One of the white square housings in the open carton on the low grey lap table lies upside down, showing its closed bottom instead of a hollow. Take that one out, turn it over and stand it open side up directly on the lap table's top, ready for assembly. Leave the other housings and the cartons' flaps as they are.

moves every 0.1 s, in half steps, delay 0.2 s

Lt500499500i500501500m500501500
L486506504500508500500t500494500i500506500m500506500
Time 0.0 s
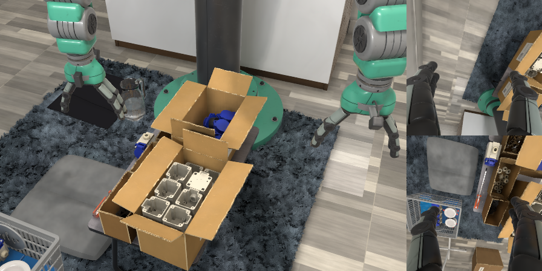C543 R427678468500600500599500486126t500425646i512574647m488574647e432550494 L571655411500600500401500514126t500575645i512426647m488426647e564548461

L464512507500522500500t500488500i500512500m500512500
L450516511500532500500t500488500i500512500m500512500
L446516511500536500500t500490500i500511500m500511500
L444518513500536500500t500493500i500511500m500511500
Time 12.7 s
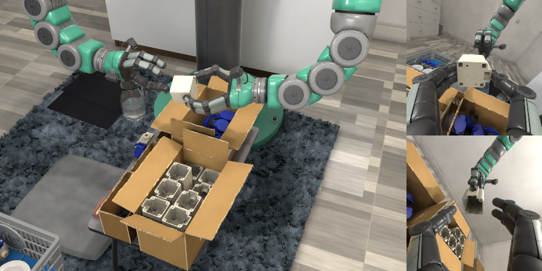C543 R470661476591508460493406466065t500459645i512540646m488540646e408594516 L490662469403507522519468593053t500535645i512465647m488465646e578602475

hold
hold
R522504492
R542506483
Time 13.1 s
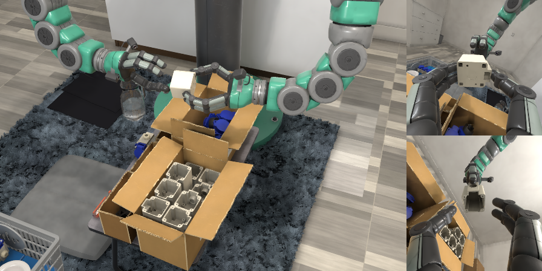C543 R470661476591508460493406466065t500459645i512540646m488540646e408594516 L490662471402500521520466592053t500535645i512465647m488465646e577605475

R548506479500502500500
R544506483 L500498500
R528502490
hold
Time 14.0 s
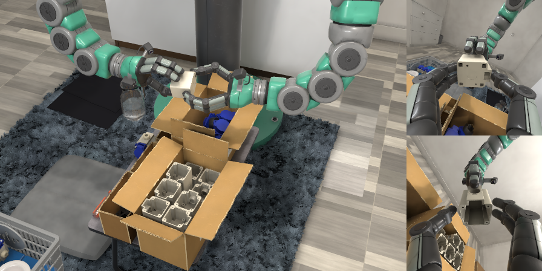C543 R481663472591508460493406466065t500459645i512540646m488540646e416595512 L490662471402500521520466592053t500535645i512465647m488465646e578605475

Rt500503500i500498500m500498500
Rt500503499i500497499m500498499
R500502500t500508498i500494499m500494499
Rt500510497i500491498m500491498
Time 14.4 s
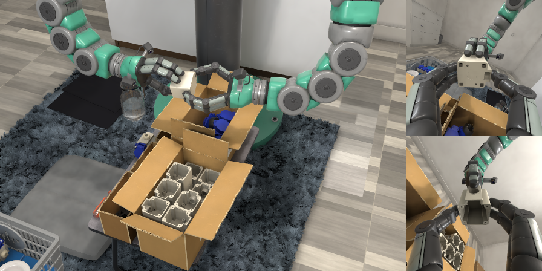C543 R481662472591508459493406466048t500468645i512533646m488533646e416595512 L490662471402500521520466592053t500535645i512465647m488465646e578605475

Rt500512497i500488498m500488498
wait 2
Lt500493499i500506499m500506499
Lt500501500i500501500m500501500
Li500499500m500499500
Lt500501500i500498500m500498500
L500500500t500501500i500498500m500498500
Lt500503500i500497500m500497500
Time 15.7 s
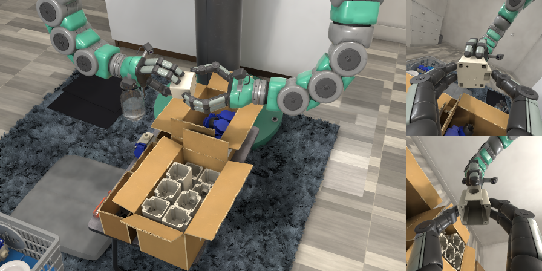C543 R481663472591508460493406466045t500469645i512532646m488531646e416595512 L490662471402500521520466592065t500542645i512460647m488460646e578605475

R484500504
R454500509
R440500519500496508500
R450502527500490522500
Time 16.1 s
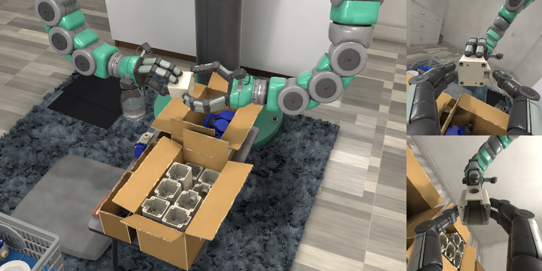C543 R478663473591508459493406466045t500469645i512532646m488531646e416595512 L490662471402500521520466592067t500543645i512459647m488459646e578605475

R464504531500484530500
R474506532499484534500
R478506530499484536500
R480504528501482536500
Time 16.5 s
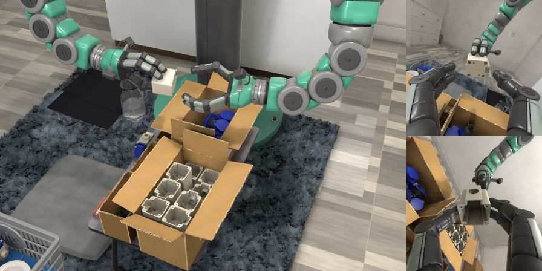C543 R468664479592523467511406467045t500469645i512531646m488531646e407588516 L490662471402500521520466592067t500543645i512459647m488459646e578605475

R480504530501482536500
R482504532499484536500
R482504532499484534500
R480506530501482534500
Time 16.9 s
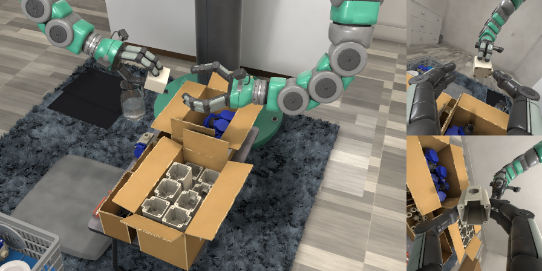C543 R463665486586546477539413470045t500469645i512531646m488531646e403574517 L490662471402500521520466592067t500543645i512459647m488459646e578605475

R482504530501482536500
R482504530499484536500
R482504528499484536500
R482506530501484536500
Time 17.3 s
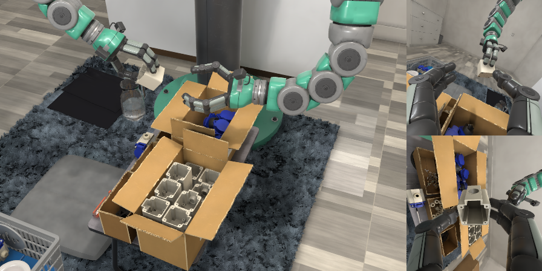C543 R458667492573567486563426477045t500469645i512531646m488531646e401562519 L490662471402500521520466592067t500543645i512459647m488459646e578605475

R482506530501482536500
R484504530501482534500
R482506530499484534500
R483506534499484536500
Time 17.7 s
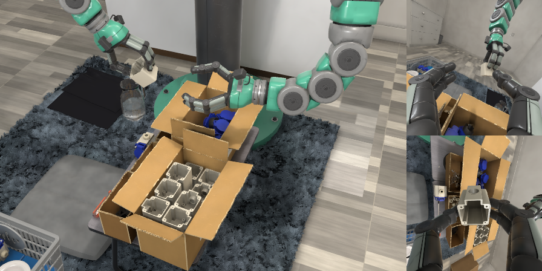C543 R454669499555584494583445487045t500469645i512531646m488531646e403551518 L490662471402500521520466592067t500543645i512459647m488459646e578605475

R484506530501484536500
R484506532501484536500
R482508530499484536500
R484508532501484536500
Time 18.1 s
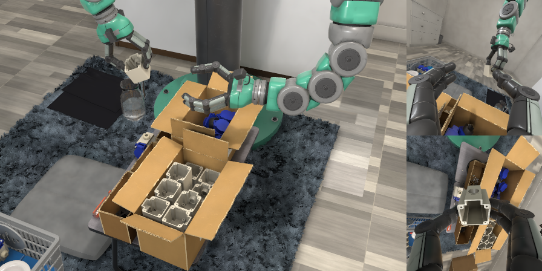C543 R449670506532595498595468497045t500469645i512531646m488531646e412544514 L490662471402500521520466592067t500543645i512459647m488459646e578605475

R489518540500482532500
R497536552496480528500e556532501
R509554566492480520500
R521568574490480510500
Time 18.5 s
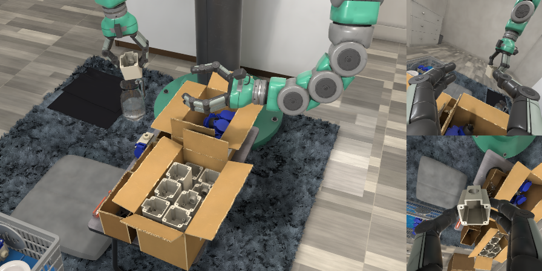C543 R445674513508600498599492511045t500469645i512531646m488531646e429541510 L490662471402500521520466592067t500543645i512459647m488459646e578605475

R531576574486480502500e469608538
R535576575486480498500e467618544
R533578571486482496500e469620548
R533578569486482496500e479622548
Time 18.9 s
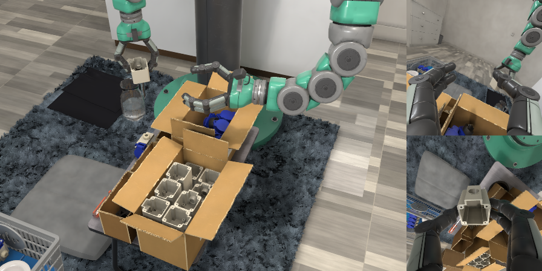C543 R450691531503599489596500527045t500469645i512531646m488531646e425566519 L490662471402500521520466592067t500543645i512459647m488459646e578605475

R541580557488484496500e507616538
R547586539492490498500e556602515
R550588523496494500500e608584486
R550582505e644570470
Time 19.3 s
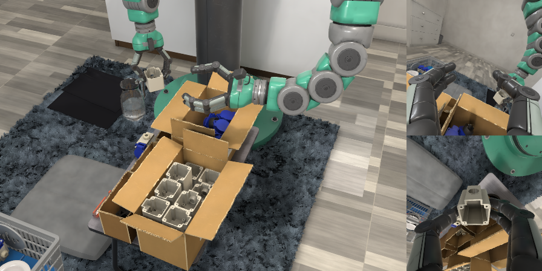C543 R459709542508598482593500538045t500469645i512531646m488531646e428590526 L490662471402500521520466592067t500543645i512459647m488459646e578605475

R548574493e650558474
R544562497500500500500e630550490
R534548495
R520528500
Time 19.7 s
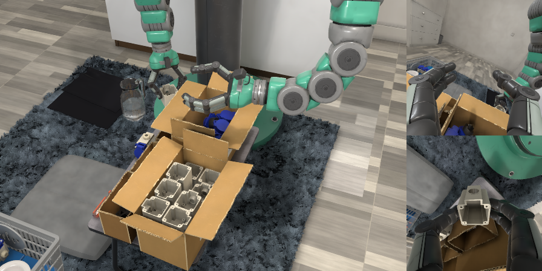C543 R468724542508598481592500539045t500469645i512531646m488531646e451601522 L490662471402500521520466592067t500543645i512459647m488459646e578605475

R508512498
R504504498
hold
hold
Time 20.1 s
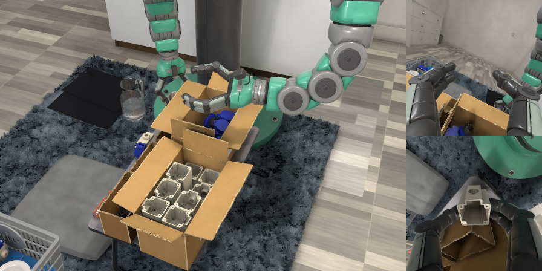C543 R472729542508598481592500539045t500469645i512531646m488531646e466607522 L490662471402500521520466592067t500543645i512459647m488459646e578605475

R500514494500502500500
R502530490500504500500
R502530492
R500520498
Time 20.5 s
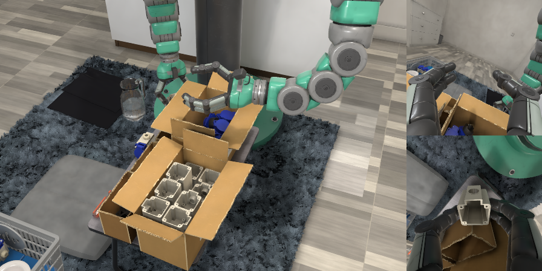C543 R472732541508598481592500538045t500469645i512531646m488531646e467608522 L490662471402500521520466592067t500543645i512459647m488459646e578605475

hold
hold
R500500500
hold
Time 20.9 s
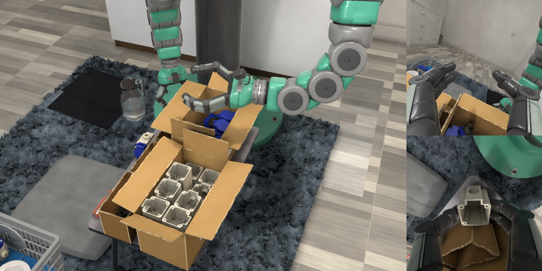C543 R473735540508598481593500537045t500469645i512531646m488531646e471612523 L490662471402500521520466592067t500543645i512459647m488459646e578605475

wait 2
Rt500510498i500491498m500491498
Rt500504499i500496499m500496499
Rt500499500i500501500m500501500
Rt500499500
Rt500499500i500502500m500502500
Rt500498500i500502500m500502500
Rt500495500i500505500m500505500
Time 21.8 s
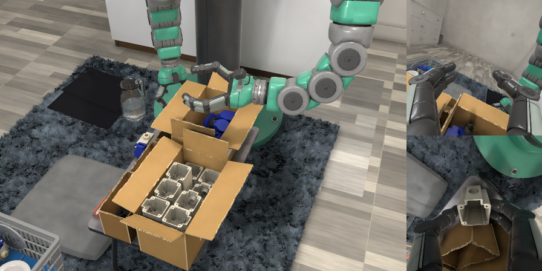C543 R473735541508598481593500537048t500467645i512533646m488533646e471612523 L490662471402500521520466592067t500543645i512459647m488459646e578605475

Rt500492500i500507500m500507500
Ri500505500m500505500
hold
hold
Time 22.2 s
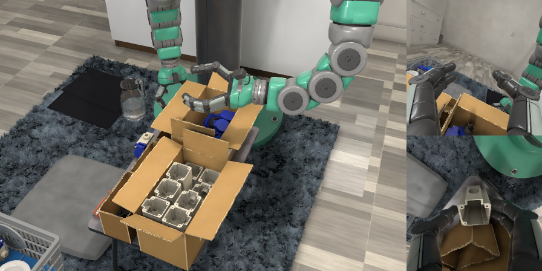C543 R473735541508598481593500537059t500462645i512538646m488538646e471612523 L490662471402500521520466592067t500543645i512459647m488459646e578605475

R498488506
R494470512
R492446518
R492428524
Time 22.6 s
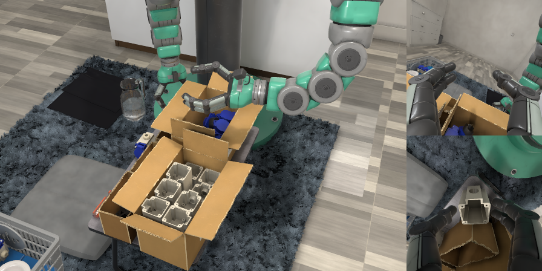C543 R472733541508598481593500538063t500459645i512539646m488539646e470611523 L490662471402500521520466592067t500543645i512459647m488459646e578605475

R492422524
R490430524
R494454512
R498482506
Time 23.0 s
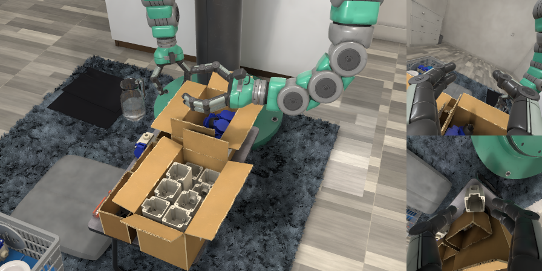C543 R470716547507598481593500537063t500459645i512539646m488539646e454598522 L490662471402500521520466592067t500543645i512459647m488459646e578605475

hold
hold
hold
hold
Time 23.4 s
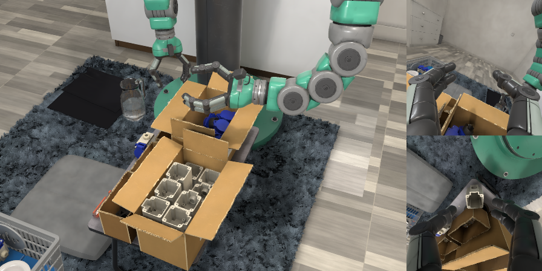C543 R470714548508598481593500537063t500459645i512539646m488539646e452597522 L490662471402500521520466592067t500543645i512459647m488459646e578605475

hold
hold
hold
hold
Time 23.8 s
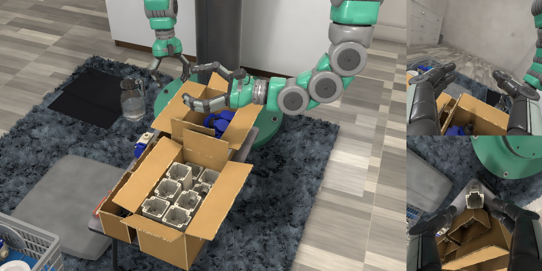C543 R470714548508598481593500537063t500459645i512539646m488539646e452597522 L490662471402500521520466592067t500543645i512459647m488459646e578605475

hold
hold
hold
hold
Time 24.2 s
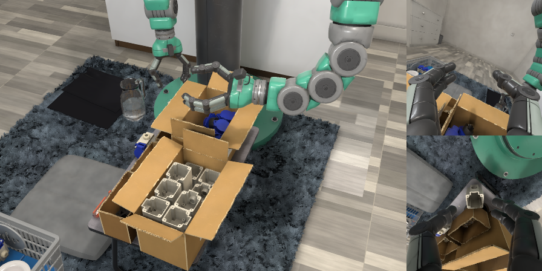C543 R470714548508598481593500537063t500459645i512539646m488539646e452597522 L490662471402500521520466592067t500543645i512459647m488459646e578605475

done
